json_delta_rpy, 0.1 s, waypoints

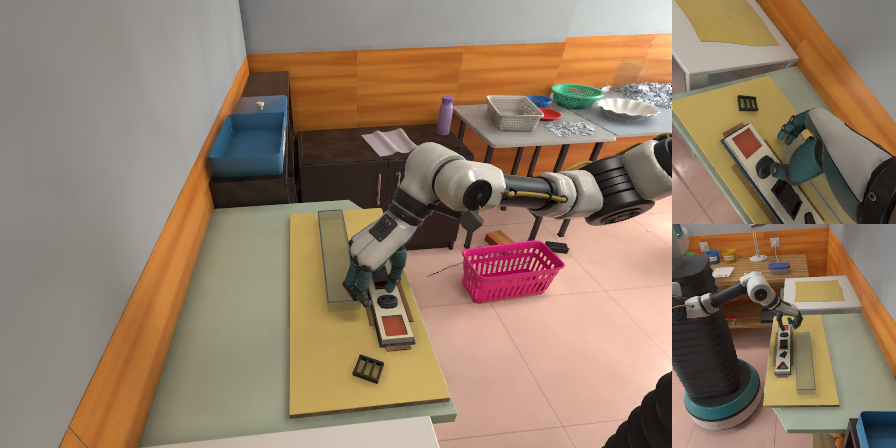R 491 -378 915, 0 0 -100, 97 23 0, 36, tips 15 21 125, 23 72 126, 6 72 125, -10 41 64, -22 39 57. Base. Camera 667 31 1371, -21 -79 -58, -96 27 -2

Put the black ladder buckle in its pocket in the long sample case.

{"arm": {"position": {"x": 37.2, "y": 76.0, "z": -3.8}, "rotation": {"roll": 0.3, "pitch": -0.1, "yaw": 28.7}, "thumb": {"thumb_x": -0.6, "thumb_y": -1.2, "thumb_z": 0.0}, "index": {"index_x": 0.0, "index_y": -0.5, "index_z": 0.0}, "middle": {"middle_x": 0.0, "middle_y": 0.8, "middle_z": 0.2}, "ring": {"ring_x": 0.0, "ring_y": -0.2, "ring_z": 1.0}, "little": {"little_x": 0.9, "little_y": -0.2, "little_z": 2.4}}, "base": {"forward": -0.1, "left": -0.1, "turn_left": 0.0}}
